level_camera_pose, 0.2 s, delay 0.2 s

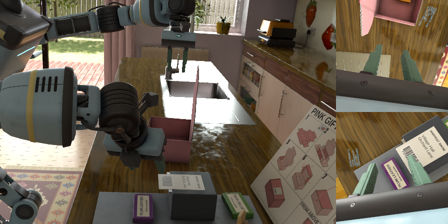R -22 367 716, 23 79 57, 96 -8 -28, 57. L 45 256 1215, -1 98 -17, -100 0 8, 36. Base. Camera 1270, 2 32 95, 100 -7 0
R494592429523579557596492472057 L511564554499598483400500508036 B500500500

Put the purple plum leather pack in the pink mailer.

R492593409508576564599489501057
